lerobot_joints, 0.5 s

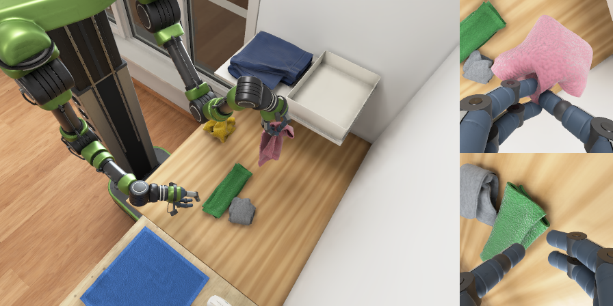R joints 0 -15 108 71 -51 104, 500 -80 86, 41 45 -79, -53 -59 -61, 21, tips 0 -20 146, 12 18 146, -12 19 146. L joints -11 39 109 -48 -108 -147, 641 218 416, 18 14 -97, 58 79 23, 0, tips 0 11 144, 12 -6 147, -12 -1 146. Torso joints 672. Base. Camera 866 -374 1241, -30 43 -85, 77 64 5
{"right_j1.pos": 0.5, "right_j2.pos": -14.9, "right_j3.pos": 108.1, "right_j4.pos": 71.4, "right_j5.pos": -50.6, "right_j6.pos": 104.1, "right_grip.pos": 17, "right_thumb_x.pos": 0.0, "right_thumb_y.pos": -19.8, "right_thumb_z.pos": 145.7, "right_index_x.pos": 11.5, "right_index_y.pos": 18.4, "right_index_z.pos": 146.5, "right_middle_x.pos": -11.5, "right_middle_y.pos": 18.6, "right_middle_z.pos": 146.4, "left_j1.pos": -11.1, "left_j2.pos": 39.3, "left_j3.pos": 109.5, "left_j4.pos": -47.7, "left_j5.pos": -107.9, "left_j6.pos": -146.6, "left_grip.pos": 0, "left_thumb_x.pos": 0.0, "left_thumb_y.pos": 10.7, "left_thumb_z.pos": 144.0, "left_index_x.pos": 11.5, "left_index_y.pos": -6.2, "left_index_z.pos": 146.6, "left_middle_x.pos": -11.5, "left_middle_y.pos": -0.7, "left_middle_z.pos": 145.6, "t1.pos": 672.3, "forward.pos": 0.0, "left.pos": 0.0, "turn_left.pos": 0.0}

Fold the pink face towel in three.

{"right_j1.pos": 0.4, "right_j2.pos": -13.9, "right_j3.pos": 106.7, "right_j4.pos": 71.3, "right_j5.pos": -50.5, "right_j6.pos": 104.2, "right_grip.pos": 17, "right_thumb_x.pos": 0.0, "right_thumb_y.pos": -20.4, "right_thumb_z.pos": 145.8, "right_index_x.pos": 11.5, "right_index_y.pos": 18.3, "right_index_z.pos": 146.5, "right_middle_x.pos": -11.5, "right_middle_y.pos": 18.7, "right_middle_z.pos": 146.3, "left_j1.pos": -10.8, "left_j2.pos": 39.7, "left_j3.pos": 107.4, "left_j4.pos": -47.2, "left_j5.pos": -107.0, "left_j6.pos": -145.8, "left_grip.pos": 0, "left_thumb_x.pos": 0.0, "left_thumb_y.pos": -17.3, "left_thumb_z.pos": 127.0, "left_index_x.pos": 11.5, "left_index_y.pos": 18.2, "left_index_z.pos": 133.5, "left_middle_x.pos": -11.5, "left_middle_y.pos": 20.9, "left_middle_z.pos": 132.7, "t1.pos": 672.4, "forward.pos": -95.0, "left.pos": -3.3, "turn_left.pos": 0.1}
